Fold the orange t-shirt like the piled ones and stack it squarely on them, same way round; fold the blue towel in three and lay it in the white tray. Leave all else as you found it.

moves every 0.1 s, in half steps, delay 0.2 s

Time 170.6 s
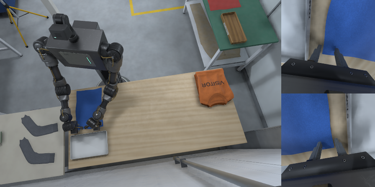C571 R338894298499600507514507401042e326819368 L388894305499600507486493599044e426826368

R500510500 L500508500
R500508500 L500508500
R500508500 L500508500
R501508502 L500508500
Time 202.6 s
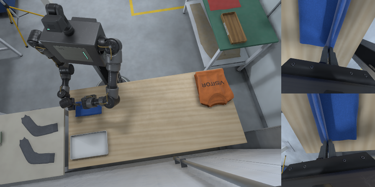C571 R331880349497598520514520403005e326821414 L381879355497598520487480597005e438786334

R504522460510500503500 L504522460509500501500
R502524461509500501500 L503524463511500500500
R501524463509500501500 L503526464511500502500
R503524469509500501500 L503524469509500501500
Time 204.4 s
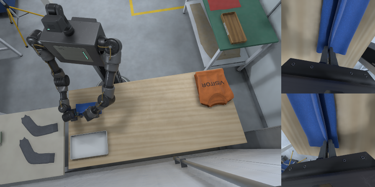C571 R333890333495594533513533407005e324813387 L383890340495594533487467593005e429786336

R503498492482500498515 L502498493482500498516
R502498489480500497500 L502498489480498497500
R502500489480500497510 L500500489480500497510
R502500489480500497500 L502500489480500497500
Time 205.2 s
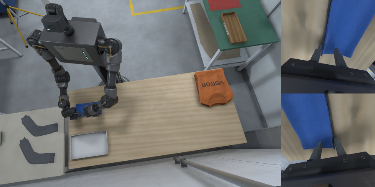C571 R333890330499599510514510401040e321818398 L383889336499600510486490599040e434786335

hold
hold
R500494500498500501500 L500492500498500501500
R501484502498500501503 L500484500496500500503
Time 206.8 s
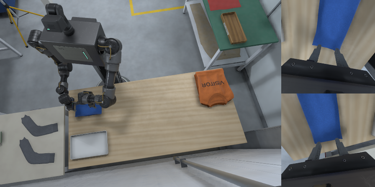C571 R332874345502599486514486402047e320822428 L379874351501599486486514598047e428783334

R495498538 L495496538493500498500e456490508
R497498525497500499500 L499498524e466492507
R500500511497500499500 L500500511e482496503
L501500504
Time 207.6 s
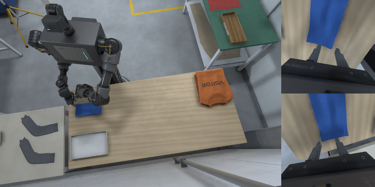C571 R331873353503598481513481403047e317821439 L378873360502598481486519597047e419781336

R500516500e501516502 L500518500e498516501
R500534500e503534501 L500534500e498534501
R500550500e500548500 L500550500e501548502
R500556500e491548499 L500556500e501552504
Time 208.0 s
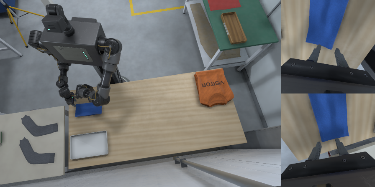C571 R331877353503598481513481403047e317824439 L378877360503598481486519597047e419784336

R500554500e493546498 L500554500e501552504
R500550500e497546499 L500550500e501550502
R500542500e503546501 L500542500e500544500
R500532500e511546502 L502532499e496538495
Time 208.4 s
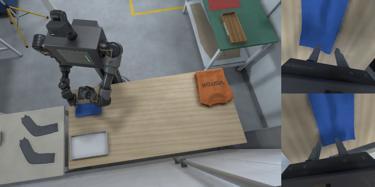C571 R331887353503598481513481403047e316833439 L378887360503598481486519597047e419795337

Le497522497
hold
hold
hold
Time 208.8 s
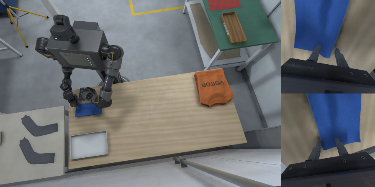C571 R331891353503598481513481403047e318839439 L378891359502598481486519597047e419799336

L500502500
hold
R501504502 L500504500
R500508504 L500506500
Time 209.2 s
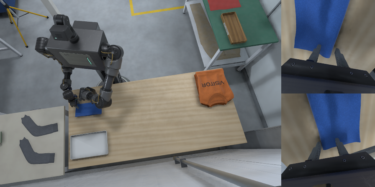C571 R331891353503598481513481403047e318839439 L378891359503598481486519597047e419800336

R500510506 L500510500
R500510504 L499512498
R499512503 L500514500
R498512501 L500512500
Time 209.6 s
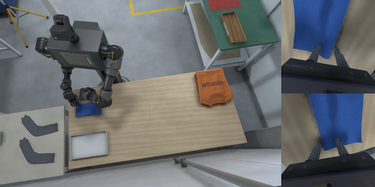C571 R331893354503598481513481403047e316839440 L378893359503598481486519597047e419800336

R500512500 L500510500
R502510499 L500508500
R502508499 L500508500
R500508500 L500508500
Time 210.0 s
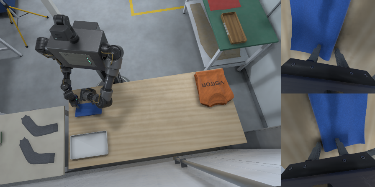C571 R331895354503598481514481403047e314839439 L378895359503598481486519597047e420801337

R500508500 L500508500
R500500500 L500500500
hold
hold
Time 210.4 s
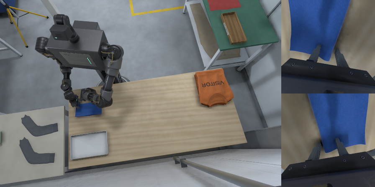C571 R331896354502598481514481403047e313838439 L378896359502598481486519597047e420802337

hold
hold
hold
hold
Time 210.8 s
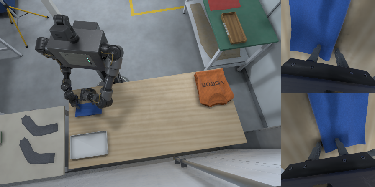C571 R331895354503598481513481403047e314839439 L378895359503598481486519597047e420802337

R500502500 L500502500
R500504500 L500504500
hold
R499504498500500500495 L499504498500500500495
R500504496 L500502496
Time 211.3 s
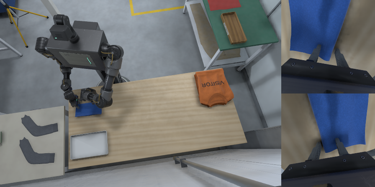C571 R331896354503598481513481403047e313838439 L378896359502598481486519597047e420802337

R500504494500500500491 L500502496500500500491
L502502493
R500502494500500500495 L500502494500500500496
R500502494 L502502493
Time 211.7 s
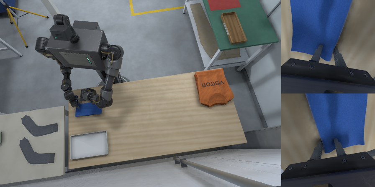C571 R331896353503598481514481403038e314839439 L378896359503598481486519597038e420802337

R500502494500500500496 L500502494500500500495
R502502493 L502502493
R502502493500500500496 L502502493500500500495
R500502494 L502502493
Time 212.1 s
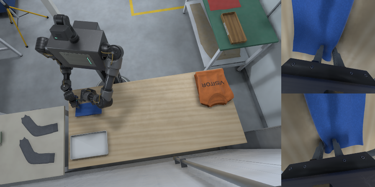C571 R331896352503598481513480403029e314839438 L378896358503598481486519597029e420801337

R500502494502500499495 L500502494500500500496
R502502493 L501502491
R502502493500500500494 L502502493500500500495
R502502493 L501502491
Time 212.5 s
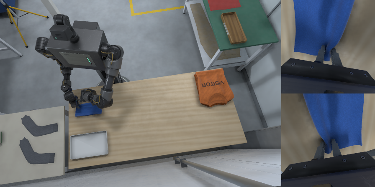C571 R331896351503598481513481403023e315839437 L378895357503598481487520597021e421801336

R500504494500500500494 L502502493502500499494
hold
R499504498 L502504495500500500500
hold
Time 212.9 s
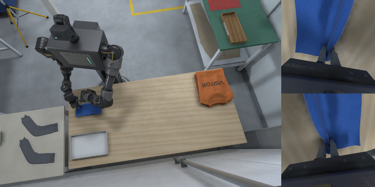C571 R332895350503598481513480403013e315839436 L378895356503598481487519597015e421801336

R499504498501500502496 L503504497500500500495
hold
hold
hold
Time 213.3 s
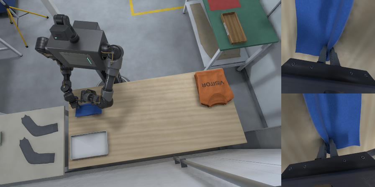C571 R332895350502598481513480403011e314839436 L378895356502598481487519597013e422801336

R498504501502500499496 L503504497499500498494
R498504501502500499504
R500504500502500499490 L503504497499500498495
R499506498 L503504497500500500495
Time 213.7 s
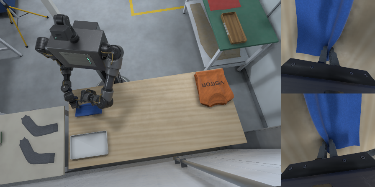C571 R332895350503598481513481403009e315839436 L378895356502598481487519597010e421800336

L503506497500500500495
R500504500 L503506497
L503504497
hold
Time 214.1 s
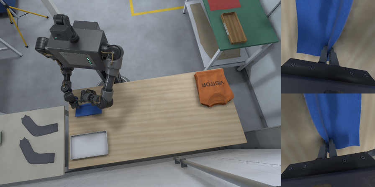C571 R332895350503598481513481403008e315839435 L378895356502598481487519597009e422800336

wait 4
L504504499
hold
hold
hold
R499502498 L504502499
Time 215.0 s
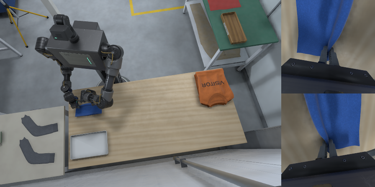C571 R332895350503598481513481403008e315839435 L378895356502598481487519597009e422800336

R499496498498500501500 L505498496
R500486494 L506490493497500499500
R499476492496498500500 L505480492
R501466487493500498500 L504470488493500498500e480474488
R501460485491500499500 L504462483490498497500e466458485
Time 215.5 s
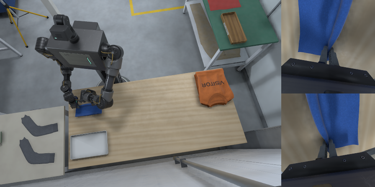C571 R332893349503598480514479403007e316839436 L379892355502598480487520597008e422799335

R501454480489500500500 L504456481486500497500e454448486
R501452476485500499500 L502452478486500497500e450442487
R503452475484500498500 L503450473484500498500e450440487
R504450473484500498500 L506450470486498497500e451438491
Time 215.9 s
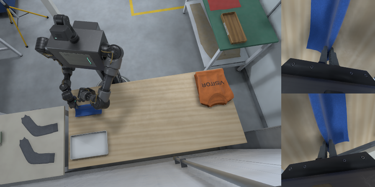C571 R332884345504596473513473405007e319839436 L379884352503596473487528595008e414790332

R504450471487500499500 L507450469486500497500e456436491
R504450466487500499500 L507450467488500496500e461436494
R503452464489500498500 L504452466488500496500e471444492
R505454462489500498500 L505456464488500496500e482454492
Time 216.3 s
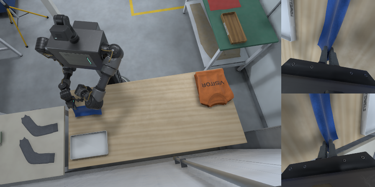C571 R333874340505593464513463408007e323839434 L380874345504593464487537592008e406777329

R506458459487500501500 L506460459487500499500e481452495
R505462457487500499500 L507464457487500499500e479446495
R504466454487500499500 L505466453489500498500e489452494
R506468448489500498500 L505466451488500496500e499466492
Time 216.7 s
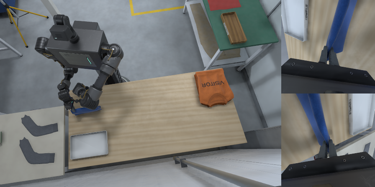C571 R334866332506590456513456411007e324840428 L381866337505590456487544589008e403767328

R504470445487500501500 L507470446489498498500e508470488
R506476444489500498500 L508476443489500498500
R506480444489500498500 L508482441489500498500
R506484442489500498500 L508486441489500498500
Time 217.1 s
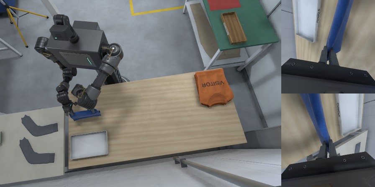C571 R335860321507586450512449415007e323839420 L382860327507586450488551585008e404760326

R506486442489500500500 L508488441489500500500
R505490440491500499500 L507488440491500499500
R508492441493500498500 L508490441493500498500
R507494446493500498500 L509494445493500498500
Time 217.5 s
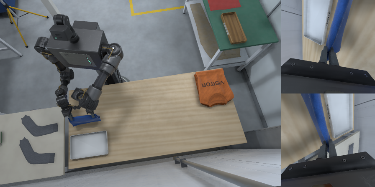C571 R336858310507583444512444418007e317838411 L384858316507583444488556582008e408758323

R506494455493500498500 L508496454494500500500
R503496464 L505496464496500500500
R503498475496500500500 L503498475496500500500
R503498486 L502498484
